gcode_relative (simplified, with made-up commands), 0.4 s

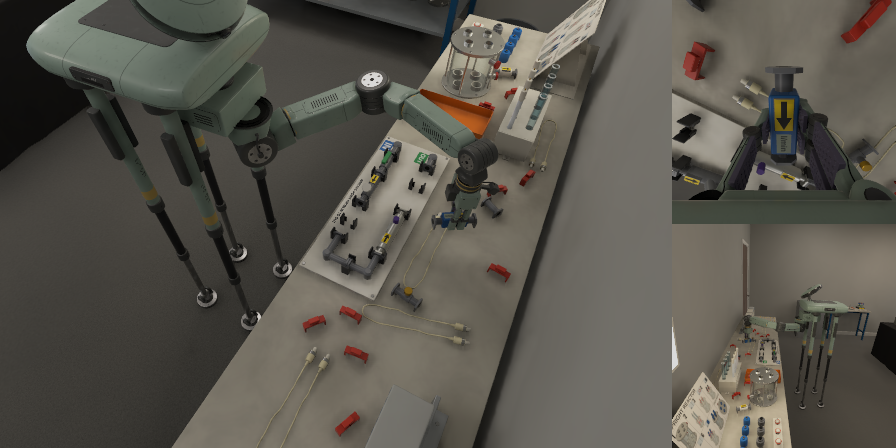R 806 82 114, 0 0 -100, 46 -89 0, 29. Base. Camera 805 -709 1080, -25 53 -81, 91 41 -1

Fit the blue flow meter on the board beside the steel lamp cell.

G91 G1 X-21.2 Y12.8 Z3.4 A-0.3 B-0.2 C-16.4 S0.1
